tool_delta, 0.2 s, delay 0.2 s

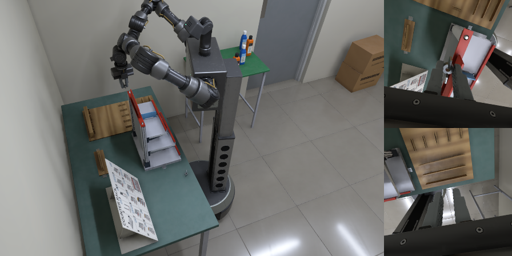R -337 1175 1724, -3 100 -1, -38 0 93, 18. L -350 1088 1387, -2 100 5, 89 -1 46, 17. Base. Camera 2428, 2 72 70, 100 -3 0

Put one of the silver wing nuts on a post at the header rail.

R499501500500500500500 L542535545502496512483 B500500500
